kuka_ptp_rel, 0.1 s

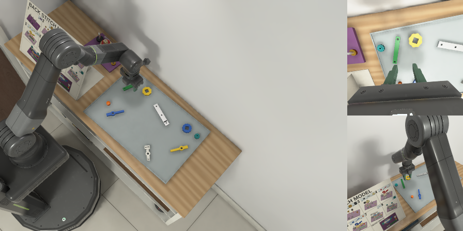R joints 3 49 79 0 51 -1, 601 -93 947, 0 0 -100, -4 -100 0, 40. Torso joints 539. Base. Camera 96 -619 2376, 35 18 -92, 67 -73 11

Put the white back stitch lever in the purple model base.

PTP_REL {A1 2.44, A2 -0.14, A3 0.84, A4 0.35, A5 -0.59, A6 -6.34}
